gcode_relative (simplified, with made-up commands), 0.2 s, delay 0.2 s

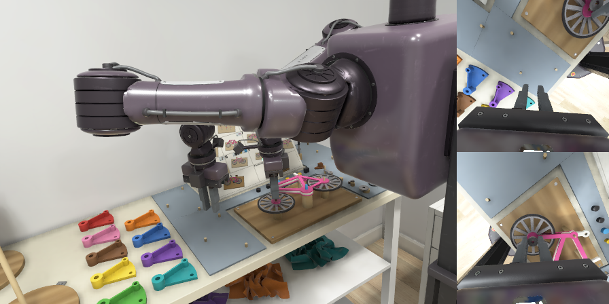R 375 84 898, 0 0 -100, 84 -55 0, 20. L 390 281 930, 0 0 -100, -89 -45 0, 19. Base. Camera -305 587 1376, 81 -44 -37, -52 -84 -13

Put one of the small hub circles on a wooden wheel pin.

T1 G91 G1 X-0.6 Y0.3 Z-2.0 A0.0 B0.0 C0.0 S0.0
